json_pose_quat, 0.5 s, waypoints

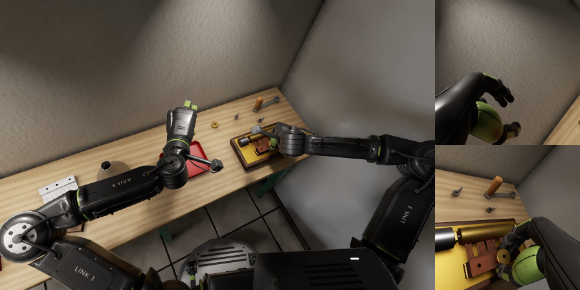R 485 -150 89, 2 0 -100, 90 -44 2, 20, tips 15 29 125, 25 65 126, 6 63 125, -10 40 60, -21 40 54. L 518 149 216, 64 -9 -76, -74 17 -65, 33, tips 15 -23 125, 23 -70 125, 6 -71 125, -10 -40 66, -22 -39 60. Base. Camera 111 175 799, 47 -15 -87, -12 -99 10
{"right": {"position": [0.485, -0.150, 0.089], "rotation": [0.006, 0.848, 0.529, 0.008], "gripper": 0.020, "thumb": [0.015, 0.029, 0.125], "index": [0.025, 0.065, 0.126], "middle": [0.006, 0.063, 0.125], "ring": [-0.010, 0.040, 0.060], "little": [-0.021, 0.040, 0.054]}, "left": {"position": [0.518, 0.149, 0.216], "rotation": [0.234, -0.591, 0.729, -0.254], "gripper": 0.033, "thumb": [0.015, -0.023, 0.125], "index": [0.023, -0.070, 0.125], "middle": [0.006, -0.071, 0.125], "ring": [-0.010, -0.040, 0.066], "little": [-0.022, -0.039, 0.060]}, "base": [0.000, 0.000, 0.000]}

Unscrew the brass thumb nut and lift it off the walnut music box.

{"right": {"position": [0.488, -0.151, 0.092], "rotation": [0.007, 0.515, 0.857, 0.015], "gripper": 0.005, "thumb": [0.017, 0.044, 0.120], "index": [0.023, 0.053, 0.123], "middle": [0.006, 0.057, 0.123], "ring": [-0.010, 0.041, 0.057], "little": [-0.021, 0.041, 0.052]}, "left": {"position": [0.518, 0.148, 0.217], "rotation": [0.235, -0.591, 0.729, -0.254], "thumb": [0.015, -0.022, 0.124], "index": [0.023, -0.071, 0.125], "middle": [0.006, -0.071, 0.126]}}
